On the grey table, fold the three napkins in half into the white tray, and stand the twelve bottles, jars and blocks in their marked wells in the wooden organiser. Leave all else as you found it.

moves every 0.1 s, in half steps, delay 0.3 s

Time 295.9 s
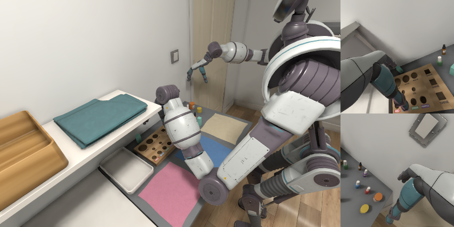C534 R541629544499600501413499548119t521486652i530630654m506630655e674602557 L465643433500600500588500453119t521513652i530370654m506370654e532662345

hold
R500490500e500480504 L498490501
R498472501501500502500e505448509 L498472501501500502500e500478504
R498450501e510424508 L498450501e503458505
R500440500501500502500e509420504 L498438501501500502500e505444504
R500434500501500502500e507424500 L498432501501500502500e505438504
R500446500e507434496 L500446500e511442498
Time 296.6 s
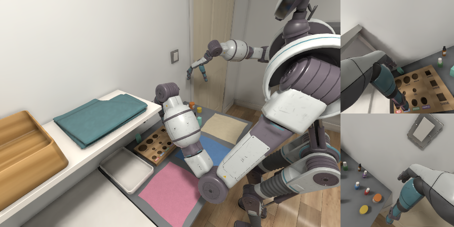C534 R540623544499600501413498548119t521486652i530630654m506630655e674593558 L464637433499600501588501453119t521513652i530370654m506370654e531658346

R500456500e507444493 L502456499e516446495
R502466499e506450491 L502466499e519448493
R502476499e507456489 L502476499e524452492
R502496499498500497500e504468488 L503500498498500497500e529464489
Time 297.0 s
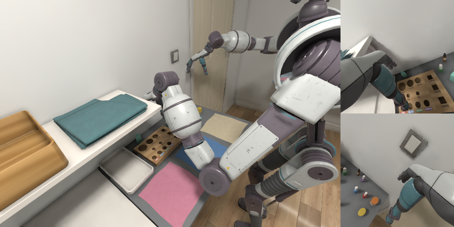C534 R541610544498600502413497548119t521486652i530630654m506630655e675579558 L464624433498600501588502452119t521513652i530370654m506370654e533645346

R502514499e501486494 L503516498e521486492
L502516499
hold
hold
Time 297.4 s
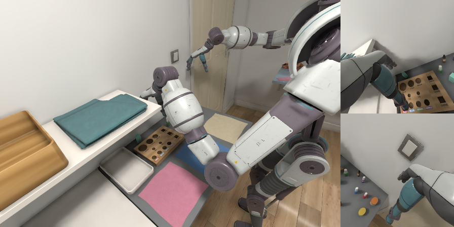C534 R541608544499600501412499548119t521486652i530630654m506630655e676572555 L465622433500600500588501452119t521513652i530370654m506370654e538637345

hold
L519510500500502500500t500499500
L535518504500506500500t500493502i500504501m500503500
L553530510500510500500t500499500i500501500m500501500
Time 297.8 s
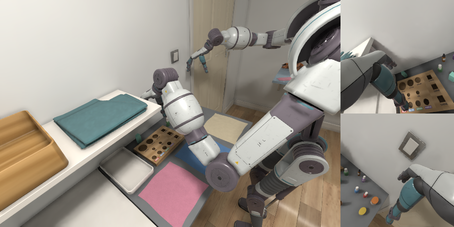C534 R541609544499600501412499548119t521486652i530630654m506630655e676572556 L465623433500600500588500452119t521513652i530370654m506370654e538638345

L564536512500512500500t500498501i500503501m500504500
L575544510500514500500t500496500i500505500m500505500
L579544510500514500500t500493500i500507500m500506500
L582548511500514500500m500505500
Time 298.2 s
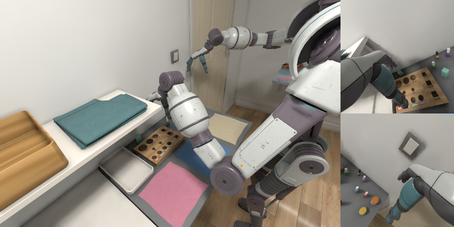C534 R541609544499600501412499548119t521486652i530630654m506630655e676572556 L475629435500600500585500447118t521510653i530373654m506372654e545642341

L580548512499514498500t500495500i500504500m500506500
R500500500 L581548513501516497500t500494500i500506500m500508500
L581548513502516499500t500493500i500507500m500506500
L582550511500514500500t500494500i500505500m500507500
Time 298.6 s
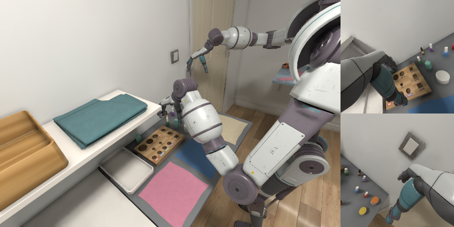C534 R541609544499600501412499548119t521486652i530630654m506630655e676572556 L492639437499600500579500439102t522503653i530380654m506379654e556647335

L582548511500514500500t500494500i500506500m500506500
L580548512500514500500t500494500i500506500m500508500
L578548513502514499500t500493500i500506500
L575544510501514497500i500506500m500505500
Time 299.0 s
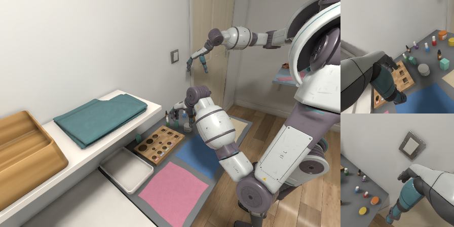C534 R541609544499600501412499548119t521486652i530630654m506630655e676572556 L509650440499600500572500430086t522495653i530388654m506389654e567650329

L566540508499512498500t500495500i500506500m500505500
L552530508500510500500t500496500i500505500m500505500
L537522507502508499500t500495500i500505500m500505500
L518512503t500496500m500504500
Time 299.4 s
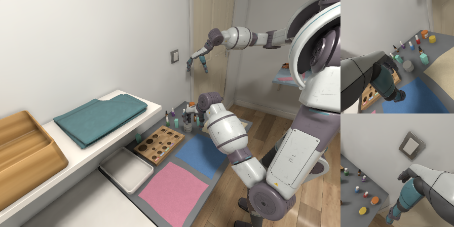C534 R541609544499600501412499548119t521486652i530630654m506630655e676572556 L525659442500600499565500424071t522488653i530397654m506396654e577652324

L506504501t500492500i500506500
Lt499500500i500501500
Lt500496500i500503500m500502500
Lt500502500i500498500m500501500
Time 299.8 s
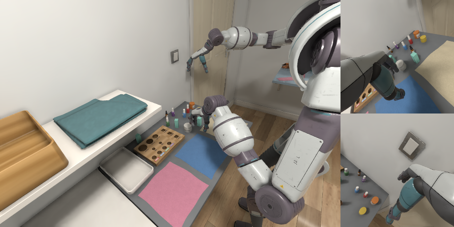C534 R541609544499600501412499548119t521486652i530630654m506630655e676572556 L530662443500600500562500421060t522482653i530402654m506401654e580652322

B499504506
B498512515
B497520526
B496526534
B494530540
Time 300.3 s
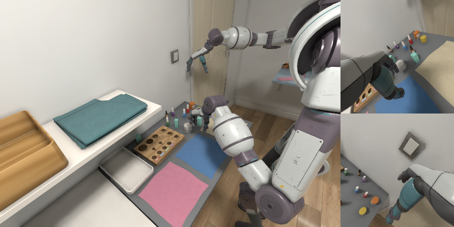C534 R539609543499600501412499547119t521486652i530630654m506630655e673572555 L529662441500600500563500422059t521482653i530402654m506402654e581652320

B494532542
B494531541
B495527536
B496521529
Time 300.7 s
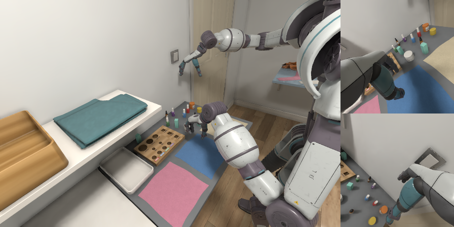C534 R521609521499600501408499538119t521486652i530630654m506630655e651572547 L521662419500600500570500429060t521482653i530402654m506402654e586652303

B497514519
hold
hold
hold
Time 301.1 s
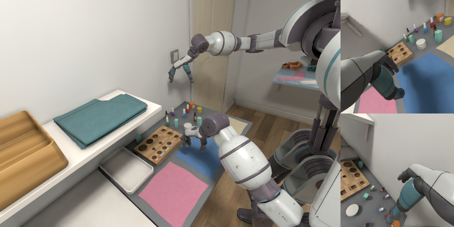C534 R506608498499600501404499529119t521486652i530630654m506630655e635572538 L516662397500600501577500436060t521482653i530402654m506402654e591652290

hold
hold
hold
hold
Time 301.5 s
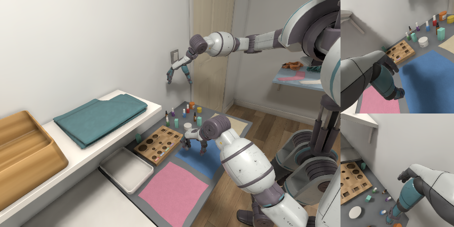C534 R505609498499600501404499528119t521486652i530630654m506630655e635572538 L516662397500600500577500437060t521482653i530402654m506402654e591652290

hold
L501500502
hold
hold
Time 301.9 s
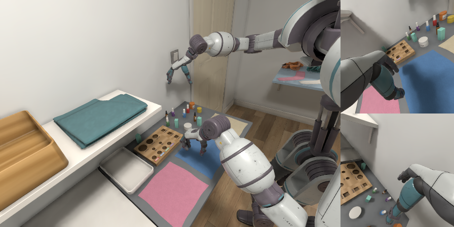C534 R505608497499600501404499528119t521486652i530630654m506630655e635572538 L516662396500600500577500437060t521482653i530402654m506402654e591652290

hold
R500502496497500499500
R499506487491502501500
R496508479485504502500
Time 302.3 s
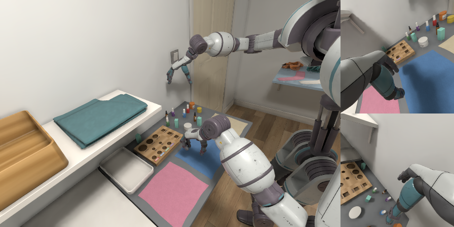C534 R505609498499600501404499528119t521486652i530630654m506630655e635572538 L516662396500600500577500437060t521482653i530402654m506402654e591652290

R495510470480504503500
R495512458474506504500
R495514449467508504500
R495512442461510505500
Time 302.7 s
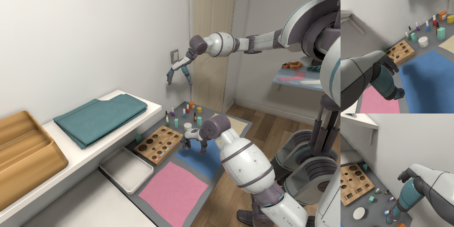C534 R505610494498600493405500530119t521486652i530630654m506630655e635573538 L516662396500600500577500437060t521482653i530402654m506402654e591652290

R494508438454512505500
R493506431447514502500e511516495
R494500429442518501500e511516495
R493494427436520499500e516522492
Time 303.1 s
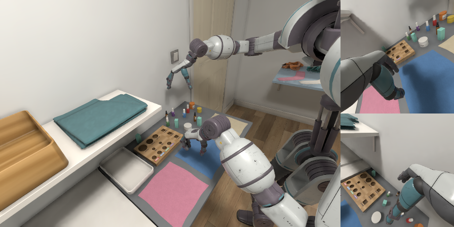C534 R503612482494595469406506535119t521486652i530630654m506630655e636578537 L516662396500600500577500437060t521482653i530402654m506402654e591652290

R494488429428524498500e519528488
R492478434424528495500e520528487
R491474444419530491500e523530488
R490466457414532490500e525530487
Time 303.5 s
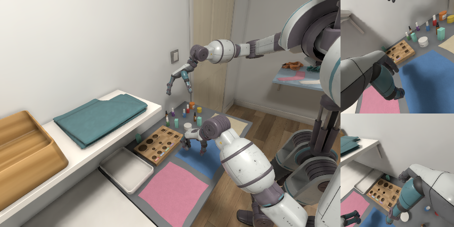C534 R502611467489577437411520540119t521486652i530630654m506630655e638581536 L516662396500600500577500437060t521482653i530402654m506402654e591652290

R486464473409536486500e527532486
R484460489404538482500e529534482
R482460504397540479500e530534479
R480462517394540476500e529536478
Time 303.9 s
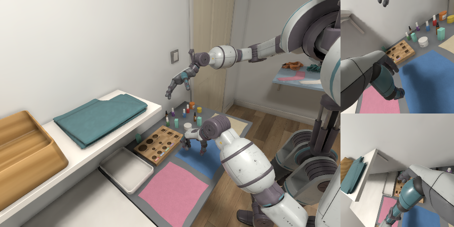C534 R499602453472524407423553537119t521486652i530630654m506630655e644588532 L516662396500600500577500437060t521482653i530402654m506402654e591652290

R481472523391538476500e525544475
R482472525390536478500e520548471
R486480523389534480500e515552467
R492486521390532481500
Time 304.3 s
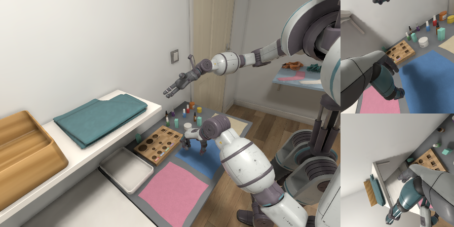C534 R494591455446464424441581504119t521486652i530630654m506630655e649596528 L516662396500600500577500437060t521482653i530402654m506402654e591652290

R497504521388528482500e509556461
R501516525388528482500e507558458
R508532528386526483500e509556457
R513554529388526482500e511552458
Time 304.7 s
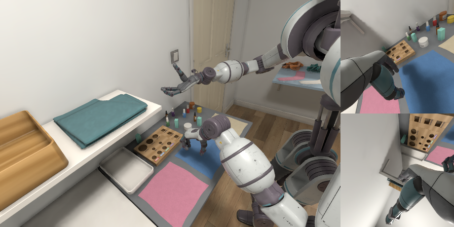C534 R490586463426435484448571452119t521486652i530630654m506630655e652607521 L516662396500600500577500437060t521482653i530402654m506402654e591652290

R522564524389528484500e512550455
R528578515391530483500e511548453
R535586507394530485500e511546453
R541596498399530485500e514542454
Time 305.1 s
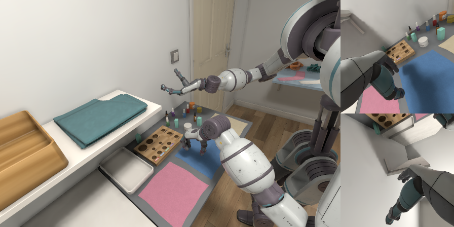C534 R492594471421453540443529423119t521486652i530630654m506630655e653615514 L516662396500600500577500437060t521482653i530402654m506402654e591652290

R546596488403532487500e514542454
R553594479407536487500e513538452
R557594470413536485500e513536452
R560586463419538487500e512532455
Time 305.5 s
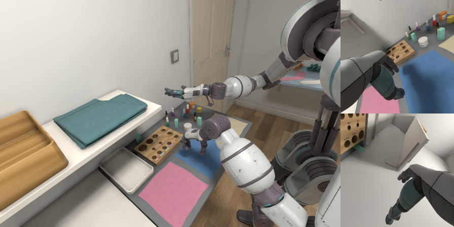C534 R499614474431508572428478434119t521486652i530630654m506630654e656625505 L516662396500600500577500437060t521482653i530402654m506402654e591652290

R564586456425538485500e512532455
R564574451432538485500e510530456
R563566449439538486500e510526459
R563558449447536486500e509522461
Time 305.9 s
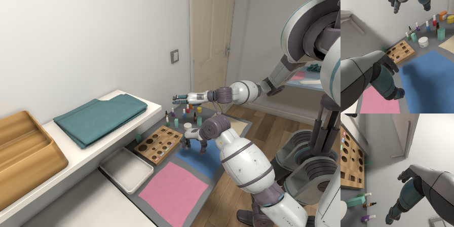C534 R514639467456566562412456484119t521486652i530630654m506630654e661633493 L516662396500600500577500437060t521482653i530402654m506402654e591652290

R560550449451534486500e510522463
R558544453457532484500e508520464
R553534456463530485500e506516468
R547528459468528487500e505514474
